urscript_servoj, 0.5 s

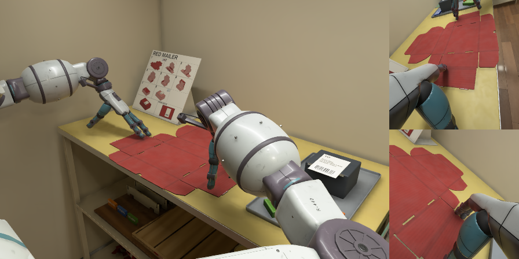R joints 116 31 -74 102 59 -85 54, 791 4 878, -10 -3 -99, 97 23 -11, 119, tips 21 -14 152, 30 130 153, 6 129 155. L joints 116 68 -73 78 106 -84 -40, 744 520 866, -25 10 -96, -57 79 23, 119, tips 20 35 142, 37 -178 119, -2 -194 119. Torso joints 274. Base. Camera 141 -510 1377, 66 64 -40, 70 -72 0
servoj([2.0323, 0.5425, -1.2839, 1.7887, 1.0233, -1.4821, 0.9426]) # right
rq_move(0) # right
set_thumb([0.021, -0.014, 0.152]) # right
set_index([0.030, 0.130, 0.153]) # right
set_middle([0.006, 0.129, 0.155]) # right
servoj([2.0269, 1.1822, -1.2667, 1.3674, 1.8509, -1.4718, -0.7026]) # left
rq_move(0) # left
set_thumb([0.020, 0.035, 0.142]) # left
set_index([0.037, -0.178, 0.119]) # left
set_middle([-0.002, -0.194, 0.119]) # left
set_torso([0.274])
set_base([0.000, 0.000, 0.0000])

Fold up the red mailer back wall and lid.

servoj([2.0192, 0.5883, -1.2807, 1.9514, 1.0441, -1.5627, 1.0732]) # right
set_index([0.030, 0.130, 0.154]) # right
set_middle([0.007, 0.126, 0.156]) # right
servoj([1.9927, 1.2787, -1.2483, 1.5092, 1.8748, -1.4652, -0.6826]) # left
set_thumb([0.019, 0.038, 0.141]) # left
set_index([0.038, -0.181, 0.114]) # left
set_middle([0.018, -0.183, 0.132]) # left
set_base([0.000, 0.000, 0.0002])
